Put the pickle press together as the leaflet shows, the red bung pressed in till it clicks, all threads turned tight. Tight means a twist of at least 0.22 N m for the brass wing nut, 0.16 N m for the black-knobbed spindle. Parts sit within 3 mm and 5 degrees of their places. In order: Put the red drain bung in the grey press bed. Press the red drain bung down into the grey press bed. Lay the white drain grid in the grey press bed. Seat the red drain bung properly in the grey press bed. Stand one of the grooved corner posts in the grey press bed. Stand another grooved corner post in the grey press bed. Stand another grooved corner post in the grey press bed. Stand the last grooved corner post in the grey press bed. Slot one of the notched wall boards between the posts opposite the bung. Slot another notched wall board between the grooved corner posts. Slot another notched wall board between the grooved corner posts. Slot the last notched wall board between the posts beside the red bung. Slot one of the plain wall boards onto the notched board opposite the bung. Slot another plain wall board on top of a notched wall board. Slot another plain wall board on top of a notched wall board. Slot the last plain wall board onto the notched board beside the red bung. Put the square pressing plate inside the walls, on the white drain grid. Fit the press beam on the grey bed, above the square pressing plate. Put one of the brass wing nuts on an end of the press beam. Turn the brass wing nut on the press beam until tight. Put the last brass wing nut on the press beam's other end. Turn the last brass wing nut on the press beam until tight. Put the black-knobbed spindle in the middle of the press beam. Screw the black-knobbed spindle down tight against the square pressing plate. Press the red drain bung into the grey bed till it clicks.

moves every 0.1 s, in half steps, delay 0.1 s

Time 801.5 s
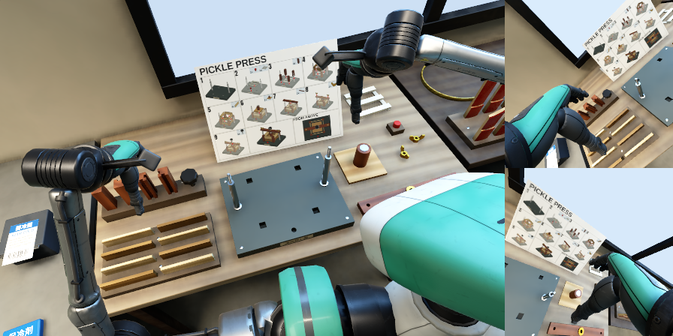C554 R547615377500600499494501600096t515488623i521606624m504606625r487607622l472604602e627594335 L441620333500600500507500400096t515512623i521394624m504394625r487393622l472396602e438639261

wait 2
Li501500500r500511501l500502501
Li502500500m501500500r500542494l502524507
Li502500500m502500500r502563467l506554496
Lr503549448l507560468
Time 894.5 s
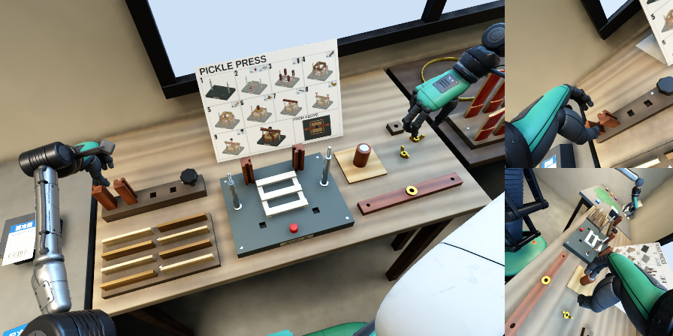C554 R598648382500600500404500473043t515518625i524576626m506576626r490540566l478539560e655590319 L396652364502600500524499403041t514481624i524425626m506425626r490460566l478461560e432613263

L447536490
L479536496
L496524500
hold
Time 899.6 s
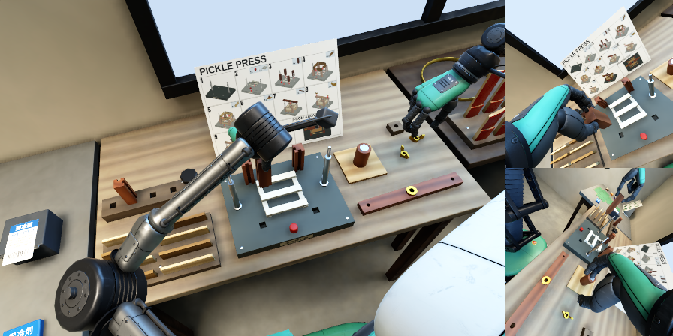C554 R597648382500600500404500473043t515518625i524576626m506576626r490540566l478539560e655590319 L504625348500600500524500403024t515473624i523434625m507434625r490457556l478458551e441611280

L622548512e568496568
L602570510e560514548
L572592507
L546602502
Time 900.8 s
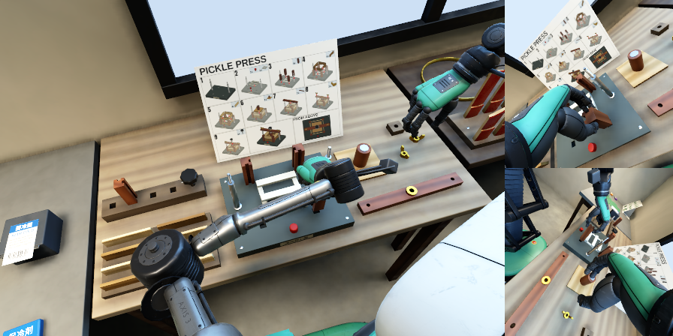C554 R598648382500600500404500473043t515518625i524576626m506576626r490540566l478539560e655590319 L533663351500600500524500403024t515473625i523434625m507434625r490457556l478458551e459624294

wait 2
L497500502498500497500
L493504504494500494500
L495510503
L498514501
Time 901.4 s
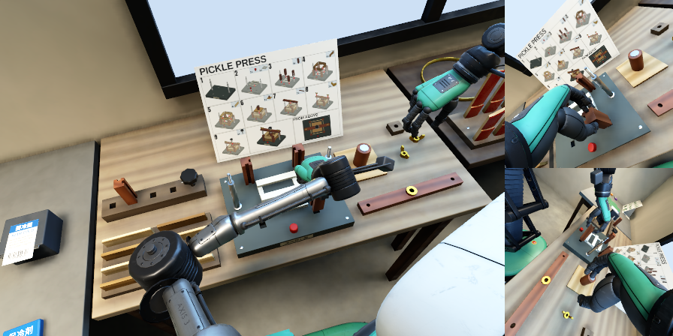C554 R598648382500600499404500473043t515518625i524576626m506576626r490540566l478539560e655590319 L532663352503600497524497403024t515473625i523434625m507434625r490457556l478458551e458624293

L500518500
L501518497
L501518497
L502516499
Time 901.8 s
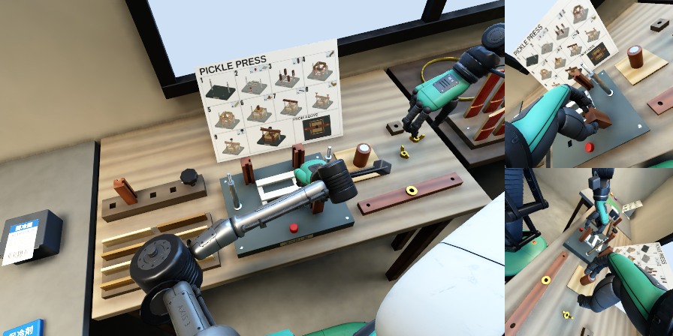C554 R598648382500600499404500473043t515518625i524576626m506576626r490540566l478539560e655590319 L532667351503600497524496403024t515473625i523434625m507434625r490457556l478458551e458625292

L500512500t500491498m499504500
hold
hold
hold
L500500500t500495499i500502499m500502499
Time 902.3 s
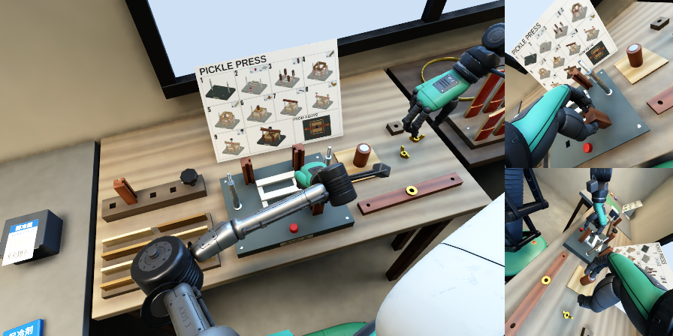C554 R598648382500600500404500473043t515518625i524576626m506576626r490540566l478539560e655590319 L532669352503600497524496403025t515473625i523434625m506434625r490457556l478458551e458626292

L500498500t501500500i500501500m501500500
Lt500501500i500499500m500499500
L500494500t500502500i500498500m500498500
L500480500t500502500i500497500m500497500
L499462498t500502500i500497500m500497500
L491438501t500506500i500494500m500493500r500501504l500502502
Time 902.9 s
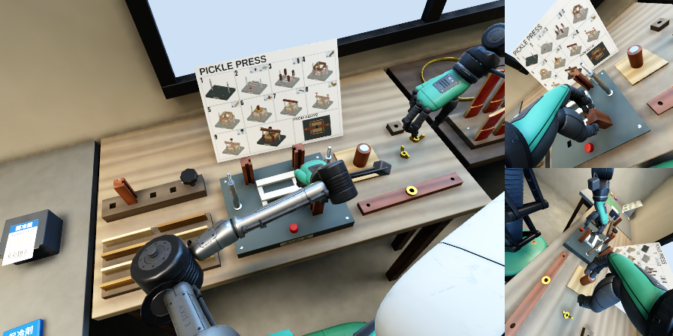C554 R598648382500600499404500473043t515518625i524576626m506576626r490540566l478539560e655590319 L532666352503600497524496403030t515476625i523431625m506431626r490457556l478458551e458626292

L476420503l501502503e482464504
L443418507r500503504l501502506e458458486
L408430510m500499500r500501505e439462462
L381448512r500501505e427468442
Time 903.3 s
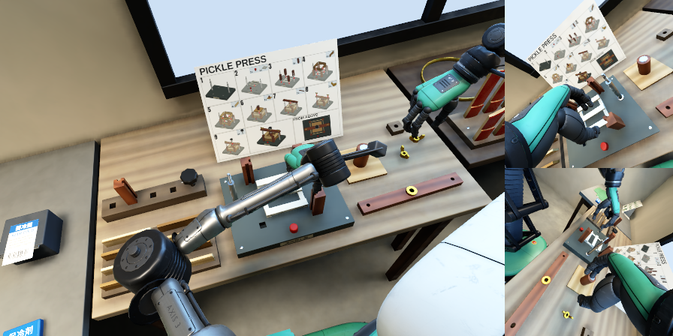C554 R598648382500600499404499473043t515518625i524576626m506576626r490540566l478539560e655590319 L524651353503600497524497403041t515481625i523426625m506425626r490460561l479461556e454620292

L369466513r500499503l500500502
L365476513501500502500r500500502l500500502
L365478513r500500502
L365480513
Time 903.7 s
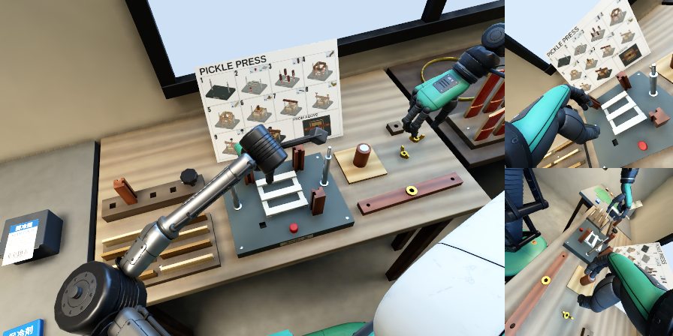C554 R597648382500600500404500473043t515518625i524576626m506576626r490540566l478539560e655591319 L497644355502600498523497403041t515481625i523426625m506425626r490460565l479461559e440614278

L366480515501500502500
L366482515e468476437
L365484513e474476443
L363490514e481480453
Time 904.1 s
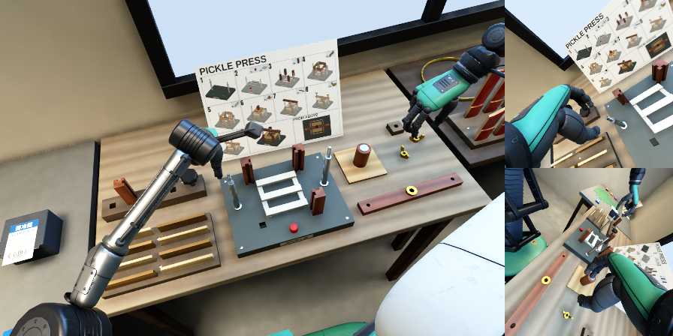C554 R598648382500600500404500473043t515518625i524576626m506576626r490540566l478539560e655590319 L469640358502600498523497403041t515481625i523426625m506425626r490460566l479461560e432610264

L365496513
L366502515503500501500
L366510515
L365520513502500503500
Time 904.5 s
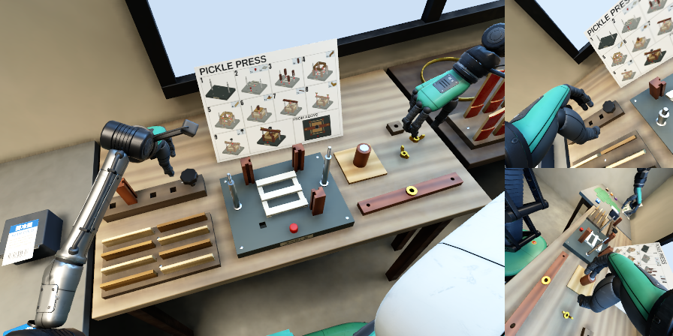C554 R598648382500600500404500473043t515518625i524576626m506576626r490540566l478539560e655591319 L441640362502600499523498403041t515481625i523426625m506425626r490460566l479461560e429607256

L366526512
L369534513
L376540513
L399554511
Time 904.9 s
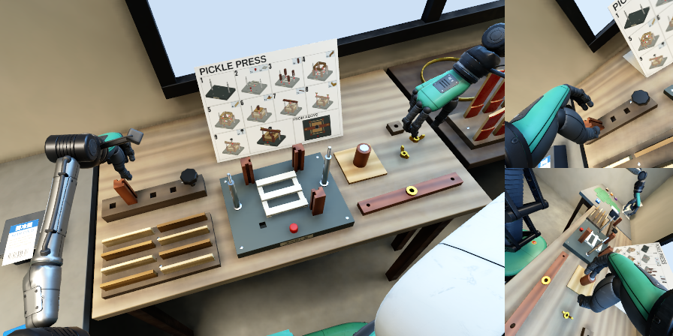C554 R598648382500600500404500473043t515518625i524576626m506576626r490540566l478539560e655591319 L414646364502600499523499403041t515481625i523426625m506425626r490460566l479461560e429608257

L430564508e511512521
L465560505
L489544502
L500526500
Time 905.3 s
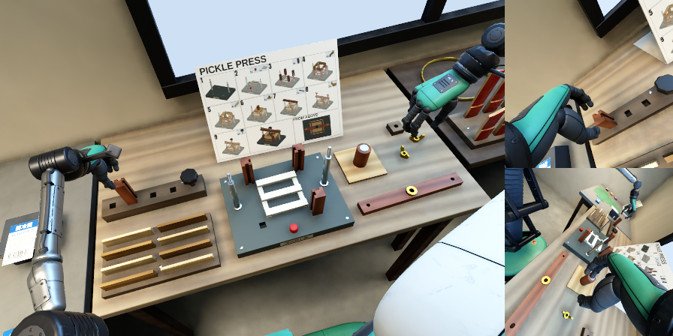C554 R597648382500600500404500473043t515518625i524576626m506576626r490540566l478539560e655590319 L401657366502600499523499403041t515481625i523426625m506425626r490460566l479461560e431610262

L502508499501500502500
hold
hold
L500500500
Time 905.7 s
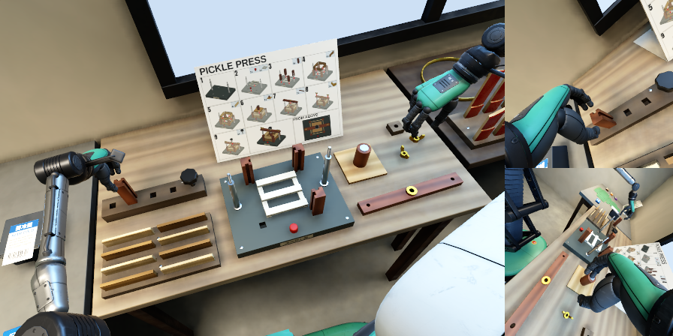C554 R598648382500600499404500473043t515518625i524576626m506576626r490540566l478539560e655590319 L401660366501600500523500403041t515481625i523426625m506425626r490460566l479461560e431612262

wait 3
L501516502500498500500
L502534503
L502540503500498500500
L501532502
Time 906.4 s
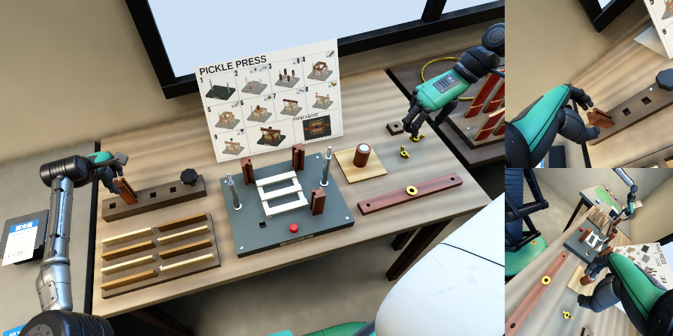C554 R598648382500600500404500473043t515518625i524576626m506576626r490540566l478539560e655590319 L401664366501600500524500403041t515481625i523426625m506425626r490460566l479461560e432613262

L500518500
hold
hold
hold
hold
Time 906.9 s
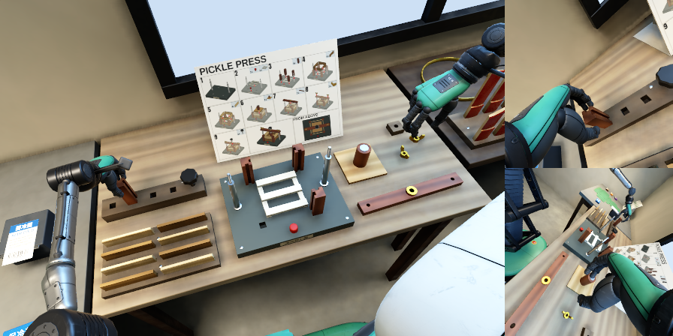C554 R598648382500600500404500473043t515518625i524576626m506576626r490540566l478539560e655590319 L401667367501600500524500403041t515481625i523426625m506425626r490460566l479461560e432614263

Lt500496500i500502500m500503500
Lt500494500i500504500m500506500
Lt500494500i500504500
Lt500495500i500504500m500506500
Lt500495500i500504500m500506500
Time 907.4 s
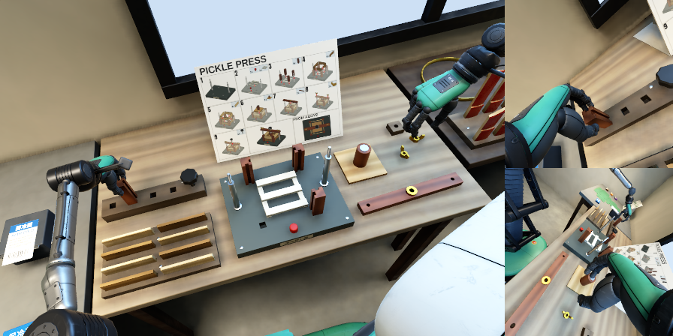C554 R598648382500600500404500473043t515518625i524576626m506576626r490540566l478539560e655590319 L401667367501600500524500403031t515476625i523430625m506430626r490460566l479461560e432614263

Lt500495500i500504500m500506500
Lt500500499i500504500m500501499
Lt500500499i500502500
Lt500493499m500504499r500500499
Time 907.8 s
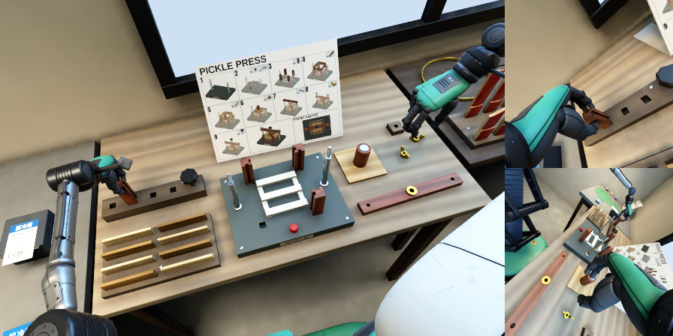C554 R598648382500600500404500473043t515518625i524576626m506576626r490540566l478539560e655590319 L401667367501600500524500403026t515475625i524434625m506434626r490460566l479461560e432614263

Lt501488498i500502500m500506499r500500497l500500498
L500496500t501487497i500503499m500507498l501500497
L500480500i499505498r500500497
L505460497m500508497r500500497l501499497
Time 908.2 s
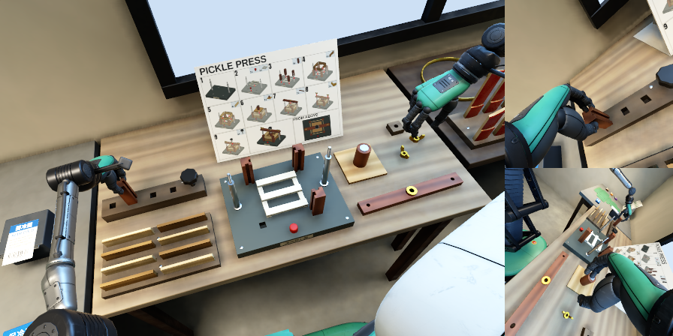C554 R598648382500600499404500473043t515518625i524576626m506576626r490540566l478539560e655590319 L401667367501600500524500403024t515472624i524433626m506434626r490460563l479461557e432614263

L529446487r500500497
L559444473r500500497l500500498
L588458455i500504499m499507498r500500497l500500498
L611476443
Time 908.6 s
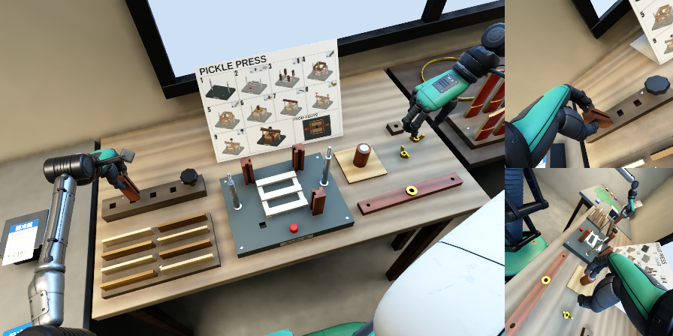C554 R597648382500600499404500473043t515518625i524576626m506576626r490540566l478539560e655590319 L409657363500600500524500403024t515473624i523434625m507434626r490460560l479460554e430611257

L624490438r500499498l500499498
L627492438
L627492438
L626492441r499499499l500499499
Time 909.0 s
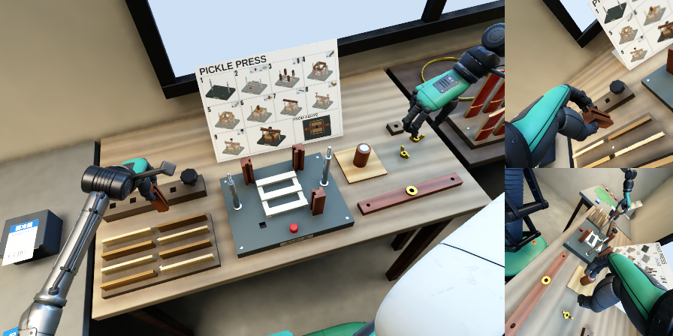C554 R598648382500600499404500473043t515518625i524576626m506576626r490540566l478539560e655590319 L433654350500600500525500403024t515473624i524434625m506434626r490459558l478459552e426606243

L628494445
L629494451
L634498462r500499499e500506523
L635502475e504524549
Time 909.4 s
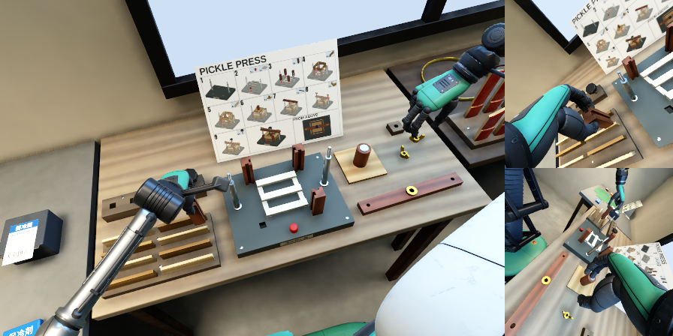C554 R598648382500600499404500473043t515518625i524576626m506576626r490540566l478539560e655590319 L459653339500600500525500403024t515473624i524434625m506434626r490458557l478458551e426604238

L635506499499502498500e513542581
L632512515e526558604
L613524524
L589534523
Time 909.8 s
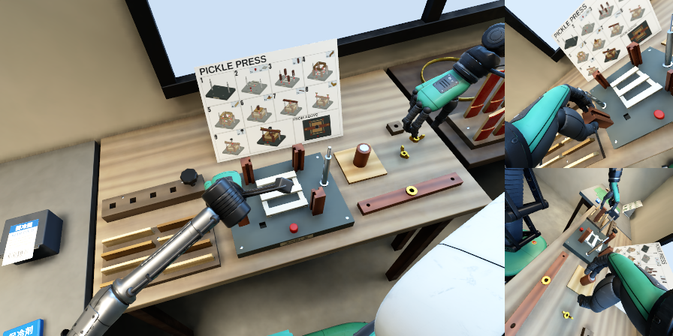C554 R598648382500600500404500473043t515518625i524576626m506576626r490540566l478539560e655591319 L487654339500600500524500403024t515473624i524434625m506434626r490458556l478458551e429612253

L552540515
L521536504
L502524499
hold
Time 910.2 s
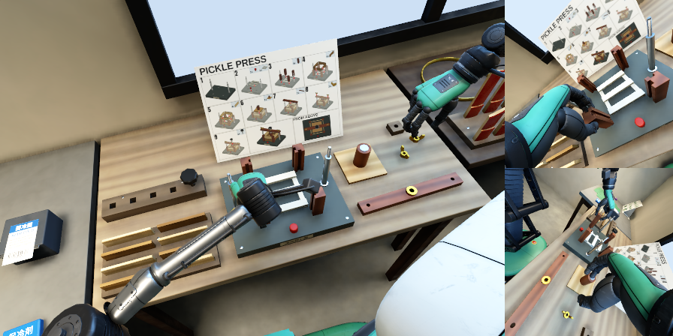C554 R598648382500600500404500473043t515518625i524576626m506576626r490540566l478539560e655591319 L496662342500600499524499403024t515473624i524434625m506434626r490458556l478458551e434620264

L500500500
hold
hold
hold
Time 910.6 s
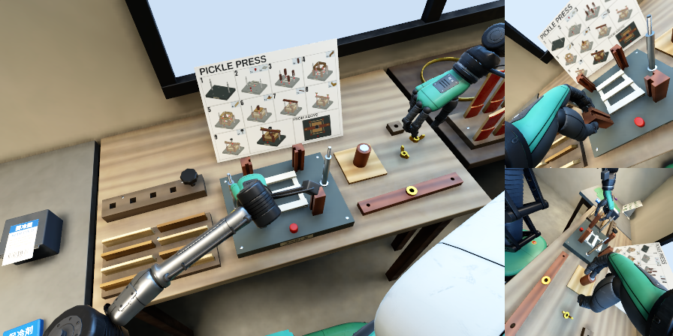C554 R598648382500600499404500473043t515518625i524576626m506576626r490540566l478539560e655591319 L496662342501600500524500403024t515473624i524434625m506434626r490458556l478458551e434620264

hold
L499502503498504504500
L499504506495508508500
L500510504
L499514503
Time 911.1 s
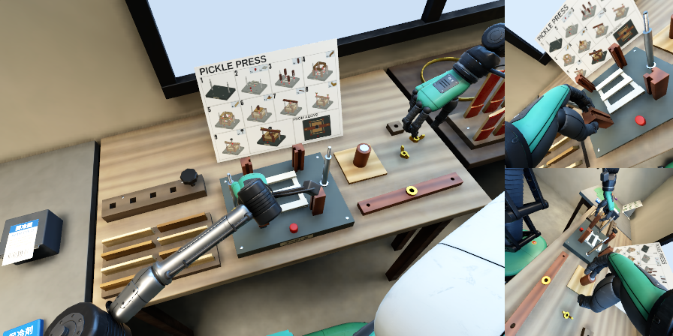C554 R598648382500600500404500473043t515518625i524576626m506576626r490540566l478539560e655591319 L496663342497600498521498402024t515473624i524434625m506434626r490458556l478458551e435621265

L500518500
L499518498
L499520498
L499518498
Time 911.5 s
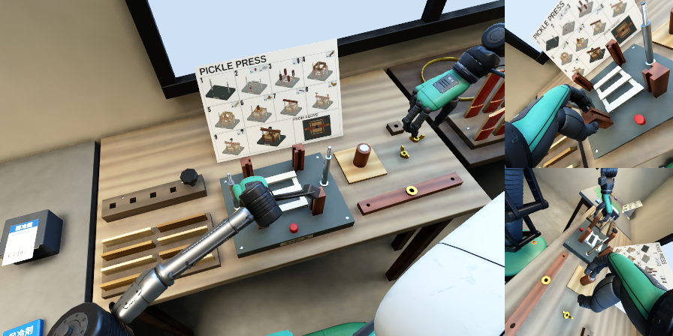C554 R598648382500600500404500473043t515518625i524576626m506576626r490540566l478539560e655591319 L496667343497600498521498402024t515473624i524434625m506434626r490458556l478458551e435622265

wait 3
Lt500494499i500502500m500504499
L500498500t500501500i500501500m500501500
L500496500i500499500m500499500
L500494500t500501500i500498500m500498500
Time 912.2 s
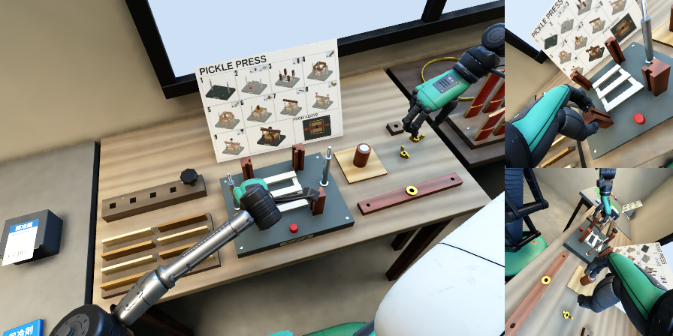C554 R598648382500600500404500473043t515518625i524576626m506576626r490540566l478539560e655591319 L496669342497600498521498402025t515474625i524433625m506434626r490458556l478458551e435622264

L500482500t500501500i500497500m500497500
L500470500t500502500i500497500m500497500
L500464500t500507500i500493500m500492499r500500503l501502502
L500466500t500506500i500495500m500494499r500501504l501502503
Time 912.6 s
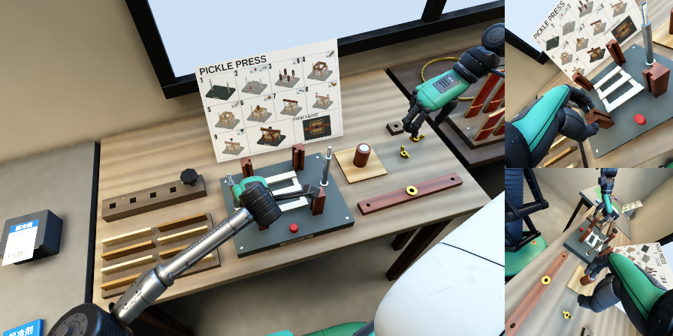C554 R598648382500600499404500473043t515518625i524576626m506576626r490540566l478539560e655591319 L496665343497600498521498402030t515475625i524430625m506431626r490458556l478458551e435622264

L500478500r500503504l500502506
Lr500501505
Lr500500504l501501503
Lr500499503l501500502
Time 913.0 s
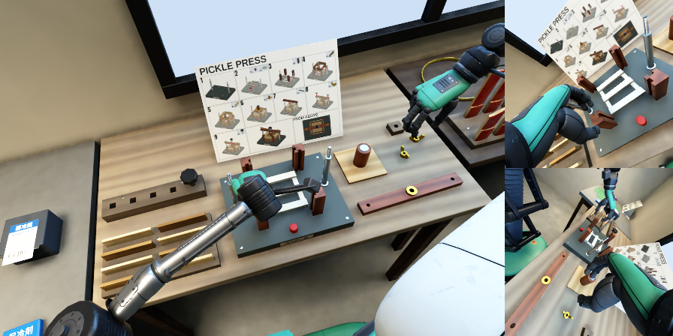C554 R598648382500600500404500473043t515518625i524576626m506576626r490540566l478539560e655591319 L496661342497600498521498402041t515481625i524425625m506425625r490460562l478461557e435620265

L497498499t500496500i500502500m500503500r500500503l501500502
L485496491t500490500i500508500m500508500e488482484
L466494483t500498500i500501500m500501500l500500501e478474464
L439494474t500494499i499503500m500503499r500500499l500500499
